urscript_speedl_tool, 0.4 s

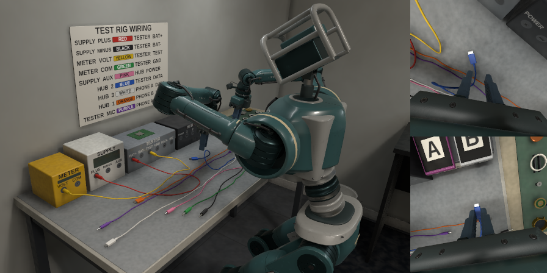R 163 519 1477, -15 98 10, 58 1 81, 11. L 16 552 1245, -10 99 3, 26 -1 96, 27. Base. Camera 611, 2 38 92, 100 -4 0

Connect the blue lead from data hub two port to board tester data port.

speedl(in_tool([0.000, 0.000, 0.000, 0.00, 0.00, 0.00]), a=5) # right
rq_move(255) # right
speedl(in_tool([0.072, 0.004, -0.027, -0.04, 0.15, 0.34]), a=5) # left
rq_move(192) # left
set_base([0.000, 0.000, 0.000])
